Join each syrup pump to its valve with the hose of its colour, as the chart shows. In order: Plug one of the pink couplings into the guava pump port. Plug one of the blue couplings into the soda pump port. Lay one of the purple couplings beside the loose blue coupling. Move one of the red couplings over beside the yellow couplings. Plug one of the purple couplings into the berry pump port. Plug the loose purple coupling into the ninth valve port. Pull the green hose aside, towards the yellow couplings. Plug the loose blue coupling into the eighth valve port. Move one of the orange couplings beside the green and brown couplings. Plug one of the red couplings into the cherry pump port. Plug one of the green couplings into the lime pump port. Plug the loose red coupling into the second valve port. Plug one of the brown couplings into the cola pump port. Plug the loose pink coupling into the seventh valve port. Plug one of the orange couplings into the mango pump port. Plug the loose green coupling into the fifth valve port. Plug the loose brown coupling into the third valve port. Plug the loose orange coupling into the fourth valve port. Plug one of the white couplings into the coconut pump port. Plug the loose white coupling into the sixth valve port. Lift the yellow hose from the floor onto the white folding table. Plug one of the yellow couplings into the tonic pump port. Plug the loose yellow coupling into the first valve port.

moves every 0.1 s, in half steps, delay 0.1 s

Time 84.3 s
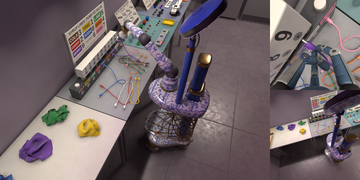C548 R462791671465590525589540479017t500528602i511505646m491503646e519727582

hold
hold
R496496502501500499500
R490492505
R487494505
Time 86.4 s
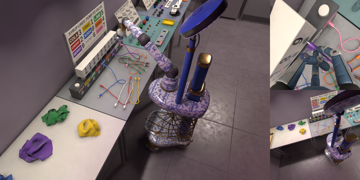C548 R458785673466591526590539479018t500528602i509509646m492507646e518730585

R494496500
R494492500
R494490500
R494492503t500500501
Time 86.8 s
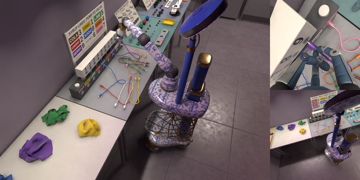C548 R458784673466591526590539479019t500528602i509509646m492507647e518730585

hold
R494498500
R494498500t500500498
hold
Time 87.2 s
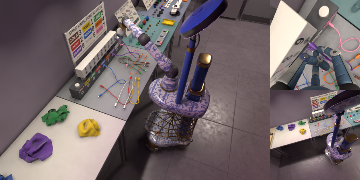C548 R458783673466591526590539479019t500528603i509509646m492508647e519730586

hold
R497500500
R501500499
R506500497
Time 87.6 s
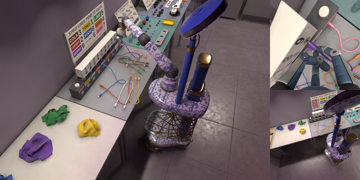C548 R458783673466590526590539479019t500528600i509509646m492508647e519730586

R511500494
R514498494
R515498492
R513500495t500500502e500494489
